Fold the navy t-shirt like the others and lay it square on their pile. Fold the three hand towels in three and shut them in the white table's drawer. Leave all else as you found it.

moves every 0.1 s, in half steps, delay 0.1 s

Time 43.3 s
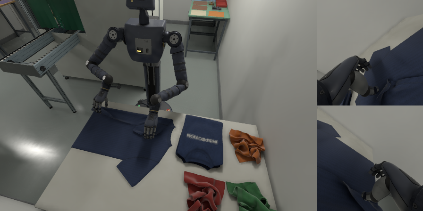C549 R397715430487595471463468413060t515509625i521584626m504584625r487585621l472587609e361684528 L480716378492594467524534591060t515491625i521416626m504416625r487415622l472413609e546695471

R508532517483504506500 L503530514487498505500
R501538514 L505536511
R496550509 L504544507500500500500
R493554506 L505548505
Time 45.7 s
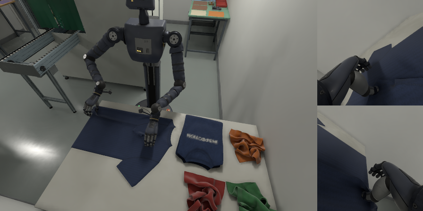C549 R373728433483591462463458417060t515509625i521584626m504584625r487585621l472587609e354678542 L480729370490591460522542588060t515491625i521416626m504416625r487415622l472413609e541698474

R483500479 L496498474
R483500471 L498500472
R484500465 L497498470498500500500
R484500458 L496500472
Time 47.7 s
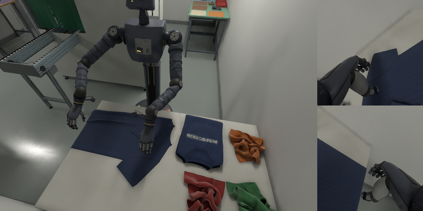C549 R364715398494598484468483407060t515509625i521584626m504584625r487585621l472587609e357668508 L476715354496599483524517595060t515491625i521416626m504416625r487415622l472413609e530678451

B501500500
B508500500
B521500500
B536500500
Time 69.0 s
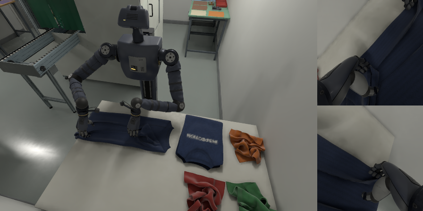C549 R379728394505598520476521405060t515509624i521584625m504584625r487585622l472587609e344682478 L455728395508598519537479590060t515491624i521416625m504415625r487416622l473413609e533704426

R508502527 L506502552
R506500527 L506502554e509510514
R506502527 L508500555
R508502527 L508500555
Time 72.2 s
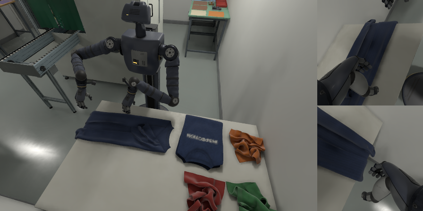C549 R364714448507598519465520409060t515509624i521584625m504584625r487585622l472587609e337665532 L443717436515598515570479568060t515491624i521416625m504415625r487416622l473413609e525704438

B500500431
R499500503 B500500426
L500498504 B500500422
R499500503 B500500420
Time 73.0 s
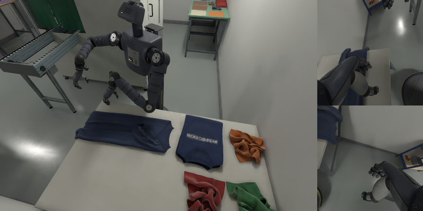C549 R340714503515598514429521433060t515509624i521584625m504584625r487585622l472587609e352665591 L407717458520598507593479531060t515491624i521416625m504415625r487416622l473413609e482704425

B500500435
B500500442
B500500451
R501498498 L501500498 B500500461
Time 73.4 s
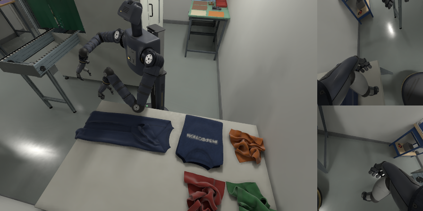C549 R338714529517598511418521447060t515509624i521584625m504584625r487585622l472587609e367665613 L396717472521598503597479514060t515491624i521416625m504415625r487416622l473413609e462704426

B500500472
R500500496 B500500483
R500500496 L502500497 B502500494
B512500500
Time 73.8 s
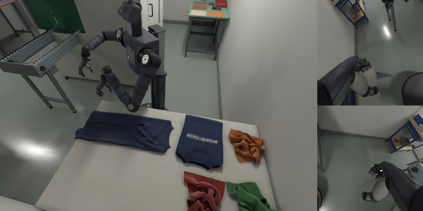C549 R339714538518598510414521453060t515509624i521584625m504584625r487585622l472587609e375665622 L392717478521598501598479506060t515491624i521416625m504415625r487416622l473413609e453704427

R499500497 B528500501
B542500500
B548500500
B547500500
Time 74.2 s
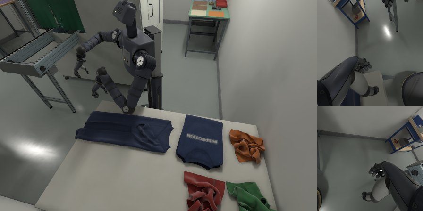C549 R328714532518598510414520453060t515509624i521584625m504584625r487585622l472587609e366665617 L381717471521598501598479506060t515491624i521416625m504415625r487416622l473413609e445704422

B538500500
B522500500
hold
hold
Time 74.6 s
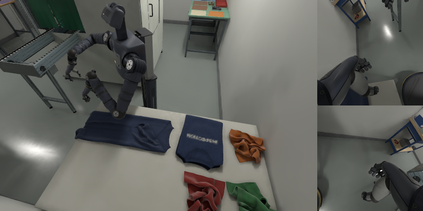C549 R315715524519598510414521453060t515509624i521584625m504584625r487585622l472587609e352665609 L369717464522598502597478506060t515491624i521416625m504415625r487416622l473413609e431704414

hold
hold
hold
hold
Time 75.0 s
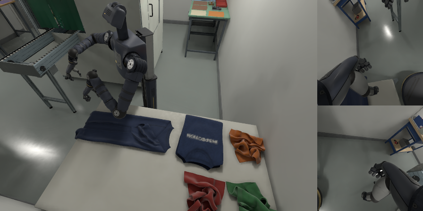C549 R316714525518598510414521453060t515509624i521584625m504584625r487585622l472587609e353665609 L370717465521598501598479506060t515491624i521416625m504415625r487416622l473413609e431704414

hold
hold
hold
hold
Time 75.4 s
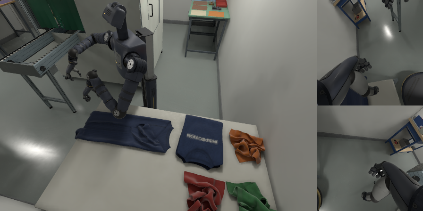C549 R317714525518598510414521453060t515509624i521584625m504584625r487585622l472587609e353665609 L370717465521598501598479506060t515491624i521416625m504415625r487416622l473413609e431704414

E508500
E532500
E563500
E588500
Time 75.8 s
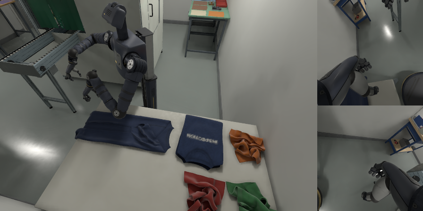C549 R316714525518598510414521453060t515509624i521584625m504584625r487585622l472587609e353665609 L370717465521598501598479506060t515491624i521416625m504415625r487416622l473413609e431704414

E595500
E580500
E551500
hold
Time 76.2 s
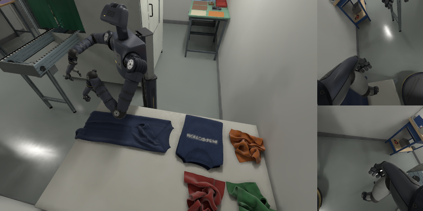C549 R316714525518598510414521453060t515509624i521584625m504584625r487585622l472587609e353665609 L370717465521598501598479506060t515491624i521416625m504415625r487416622l473413609e431704414

hold
hold
hold
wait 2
R500504493495488503500t500495500i500505500m500505500r500505500l501502500 L495496484501500497500t500506500i500494500m500495500r500494500l500495499
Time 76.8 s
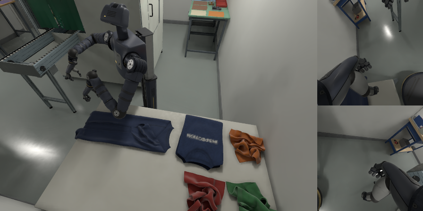C549 R316714525518598510414521453060t515509624i521584625m504584625r487585622l472587609e353665609 L370717465521598501598479506060t515491624i521416625m504415625r487416622l473413609e431704414

R499508487488476507500t500487500i500513500m500513500r500513500l501509497 L490490469500500493500t500514500i500486500m500486500r500486500l500488496e493478474
R499510484486472508500t501482500i500517500m500520500r500517500l500515494 L489488462501500490500t500519499i500480499m500480500r500479500l500486494e489464460
R499510484486472508500t500484499i500513500m500516500r500516500l499513494 L488490461502498492500t500515498l500488494e492460456
R503510482485472507500l499510495 L489492462500498493500e494460459
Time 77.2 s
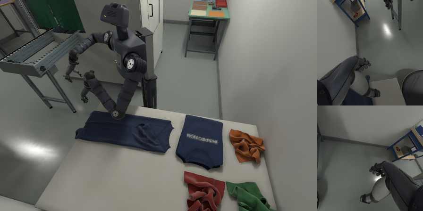C549 R316716523513599506421514441085t515497625i521597625m504597626r487598622l473595607e354664611 L368715460525597502597475506088t515504625i521401626m504402626r487401622l472402606e430700410

R502510480485472507500i500504499 L489494462500498493500e495458461
R502510480486472508500 L489494462501500490500e496458463
R504512479486472508500 L489494462502500492500e498470473
R505512478486472508500 L489494462500498493500m500499500
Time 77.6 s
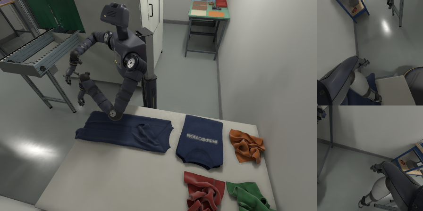C549 R316718518507600498434503425096t515488623i521605624m504606626r487607622l472604602e356663613 L366714452531595502595469507096t515512623i521396625m504394626r487393622l472395602e428692401

R504512476486472508500 L489496462500498493500
R504512476484472508500 L489496462500500493500
R506512475485472507500 L489498462501500490500
R506512475486472508500 L488498465501498490500
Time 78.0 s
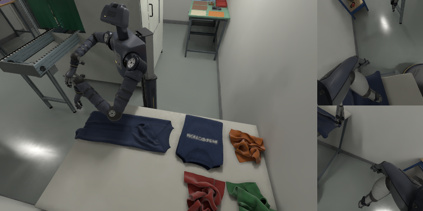C549 R317721513502599489452491413096t515488623i521606624m504606626r487607622l472604602e356664613 L364713444536593503593463507096t515512623i521396625m504394626r487393622l472395602e428688398

R507512472486472508500 L488498465500498493500e495474484
R507514472485472507500 L487498463500500493500e496466479
R507512472485472507500 L489498462500500493500e497470483
R505512471486472508500 L490500464500498493500
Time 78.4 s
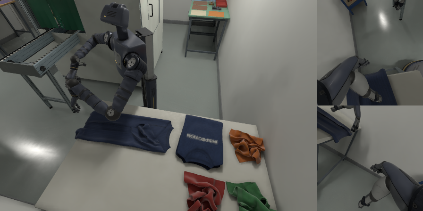C549 R318723507500598479472480406096t515488623i521606624m504606626r487607622l472604602e356668611 L361712436543590504590457508096t515512623i521396625m504394626r487393622l472395602e427683395

R507514470486470508500 L488500465500498493500
R507514470486470508500 L488500465502500492500
R507514472486472508500 L488500465502500492500
R505516471487472501500 L488500465499500491500
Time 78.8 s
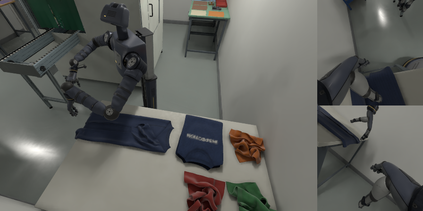C549 R319726500500595469493469405096t515488623i521606624m504606626r487607622l472604602e355675607 L359712428548588505587452508096t515512623i521396625m504394626r487393622l472395602e426680394

R506516468486472497500 L488502465499500491500
R508514464487472494500 L488504465501500490500
R511514465487472494500 L488504465502500492500
R514516461486472492500 L489506467500500493500
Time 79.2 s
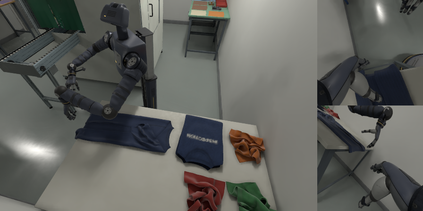C549 R321729493508592461512460409096t515488623i521606624m504606626r487607622l472604602e354684598 L357713421554584505584446508096t515512623i521396625m504394626r487393622l472395602e424678394

R515516460486472492500 L489506467499500491500
R517514459487472494500 L488508465499500491500
R519516458487472494500 L486510466501500490500
R519516455488472491500 L489512467501500490500
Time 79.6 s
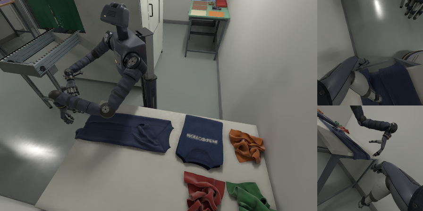C549 R325732484522586455528450418096t515488623i521606624m504606626r487607622l472604602e353693586 L354714414559580506580440508096t515512623i521396625m504394626r487393622l472395602e421675395

R520518452488472491500 L489510467499500491500
R523516450487472494500e485514422 L489512467500500493500
R526518451487472494500 L487514468502500492500
R525516449487472494500 L488514465501500490500
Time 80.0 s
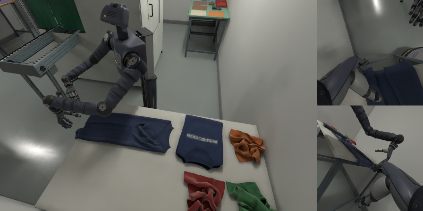C549 R330736474537580452541440431096t515488623i521606624m504606626r487607622l472604602e350698570 L352716407565576506576435507096t515512623i521396625m504394626r487393622l472395602e417673396

R527518448489472493500 L487514468499500491500
R526518447489472493500 L487516468499500491500
R527518448487472494500 L488516470500500493500
R521514459490478495500 L491512475501500494500
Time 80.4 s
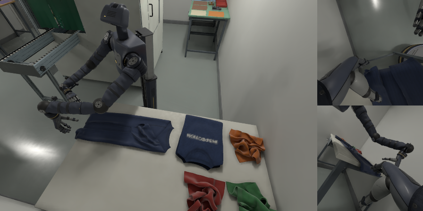C549 R336739464550573454550432447096t515488623i521606624m504606626r487607622l472604602e349699549 L349719400570571507570429507096t515512623i521396625m504394626r487393622l472395602e411670400

R515510472493486497500 L494508483500500496500
R511508479496490498500 L495508489
R508508479496490498500 L495506489499500498500
R510508478496490498500 L495506489501500497500
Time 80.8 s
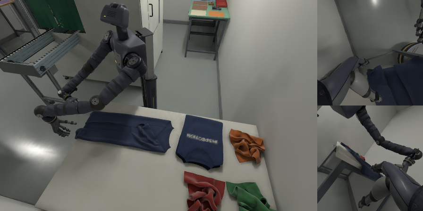C549 R340741456559568456554427458096t515488623i521606624m504606626r487607622l472604602e349695531 L348722395573568508568427507096t515512623i521396625m504394626r487393622l472395602e407668403

R509502485497492499500 L496504490
R506500494
hold
hold
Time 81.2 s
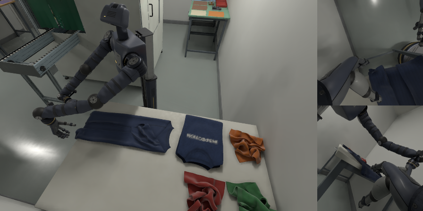C549 R342742453561567458555425463096t515488623i521606624m504606626r487607622l472604602e350687517 L347722393574567508567426507096t515512623i521396625m504394626r487393622l472395602e405666405

hold
hold
hold
L502500499
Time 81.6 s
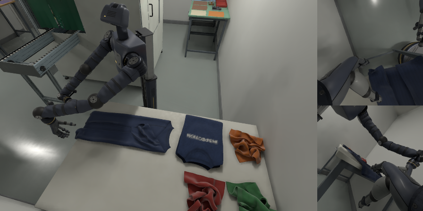C549 R342742453561567458555426463096t515488623i521606624m504606626r487607622l472604602e350687517 L347722394574567508567426507096t515512623i521396625m504394626r487393622l472395602e405666405

hold
hold
hold
hold
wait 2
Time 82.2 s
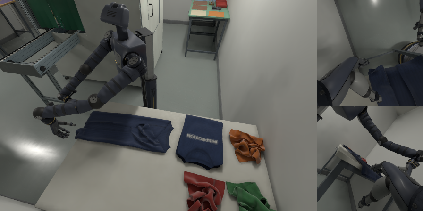C549 R342742453561567458555426462096t515488623i521606624m504606626r487607622l472604602e350687517 L347722394574567508567426507096t515512623i521396625m504394626r487393622l472395602e405667405

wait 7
R521502485 L501522502499506498500
R543500471 L500544504499512498500
R556498465 L500554507500516500500
R555496464 L500548507501516502500
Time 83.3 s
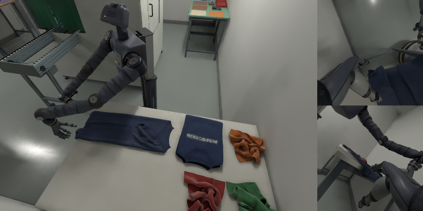C549 R346743450562567459556426462096t515488623i521606624m504606626r487607622l472604602e352693522 L347727394575567505566425504096t515512623i521396625m504394626r487393622l472395602e404668407

R556496465e517526520 L500542504500516500500
R553496467e514520515 L501536502500516500500
R547498473 L504524502
R545498477 L509516499498504501500
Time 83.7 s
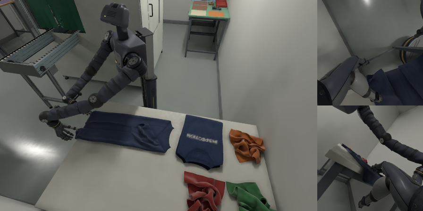C549 R358742443561567458556426462096t515488623i521606624m504606626r487607622l472604602e355699527 L347736394575567496566425496096t515512623i521396625m504394626r487393622l472395602e402671411

R545498477 L519510493
R542498477 L528510492
R540498480 L537508491
R536498482 L543506490
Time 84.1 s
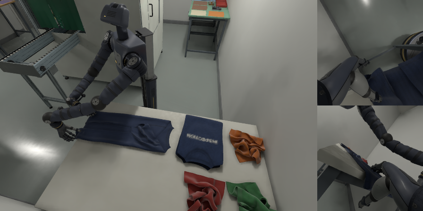C549 R367741438561567458555426462096t515488623i521606624m504606626r487607622l472604602e359703528 L351739394574567494567426495096t515512623i521396625m504394626r487393622l472395602e407674407

R531498486 L549504488
R530498488 L554502488e558510457
R521498492 L540502489
L518500496
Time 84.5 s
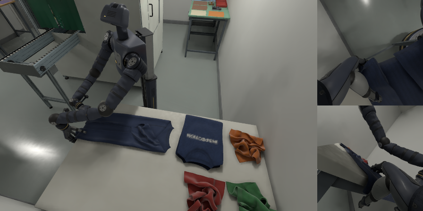C549 R374741435561567458555426462096t515488623i521606624m504606626r487607622l472604602e361705528 L361740391574567494567426495096t515512623i521396625m504394626r487393622l472395602e419678398

hold
hold
hold
hold
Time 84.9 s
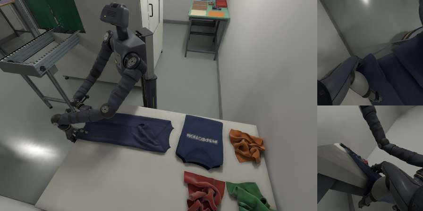C549 R375741434561567458555426463096t515488623i521606624m504606626r487607622l472604602e362705528 L363740391574567494567426495096t515512623i521396625m504394626r487393622l472395602e421679396

hold
R501498502 L498498501
hold
hold
